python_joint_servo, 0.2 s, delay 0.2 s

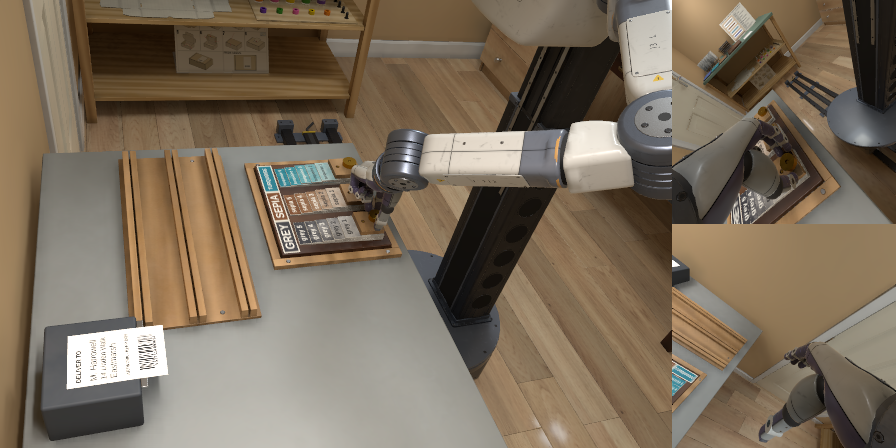R joints 92 41 -79 120 -118 92 -104, 519 -114 358, 0 0 -100, 100 0 0, 96, tips 15 -12 123, 21 106 124, 4 106 125, -13 107 122, -28 104 102. L joints 61 65 -97 105 108 -46 -77, 381 235 48, -1 1 -100, 16 99 1, 32, tips 15 -23 125, 24 -70 126, 6 -70 125, -10 -40 66, -21 -39 59. Torso joints 807. Camera 799 936 731, -33 -67 -67, -94 29 17
right.servo_j([1.610, 0.723, -1.379, 2.093, -2.068, 1.598, -1.823])
right.gripper.move(0.096)
right.move_thumb(0.015, -0.012, 0.123)
right.move_index(0.021, 0.106, 0.124)
right.move_middle(0.004, 0.106, 0.125)
right.move_ring(-0.013, 0.107, 0.122)
right.move_little(-0.028, 0.104, 0.102)
left.servo_j([1.071, 1.132, -1.698, 1.839, 1.892, -0.808, -1.344])
left.gripper.move(0.032)
left.move_thumb(0.015, -0.023, 0.125)
left.move_index(0.024, -0.070, 0.126)
left.move_middle(0.006, -0.070, 0.125)
left.move_ring(-0.010, -0.040, 0.066)
left.move_little(-0.021, -0.039, 0.059)
torso.move(0.807)

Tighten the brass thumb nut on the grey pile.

right.servo_j([1.612, 0.722, -1.378, 2.092, -2.066, 1.600, -1.823])
left.servo_j([1.058, 1.248, -1.784, 2.023, 1.375, -0.435, -0.456])
left.move_middle(0.006, -0.071, 0.125)
left.move_little(-0.021, -0.039, 0.060)
torso.move(0.806)
